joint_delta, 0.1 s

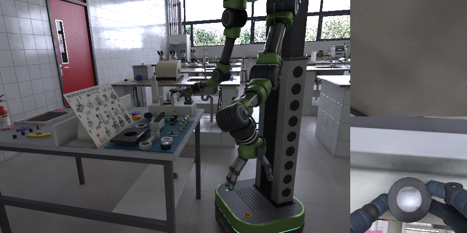R joints 79 14 62 74 -89 137, 339 -535 40, 49 71 -50, -86 48 -17, 36, tips 0 -27 145, 12 27 146, -12 26 146. L joints 41 33 50 -27 -113 -45, 442 593 16, 0 0 -100, -100 0 0, 126, tips 0 75 145, 12 -74 147, -12 -74 147. Torso joints 659. Base. Camera 840 1204 438, -23 -93 -27, -97 25 -4

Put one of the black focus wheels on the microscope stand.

R496491511505502503485t500524492i500478492m500480493 B500500500
